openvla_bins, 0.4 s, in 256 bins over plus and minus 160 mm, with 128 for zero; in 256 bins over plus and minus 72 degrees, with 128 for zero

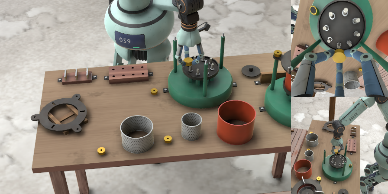R 165 -141 1858, 4 76 65, 12 64 -76, 29, tips 0 -23 146, 19 11 146, -19 11 146. Base. Camera 1289, -5 -75 -66

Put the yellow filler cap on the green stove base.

151 76 174 128 120 120 25 128 128 128 128 127 128 128 128 128 128 128 128
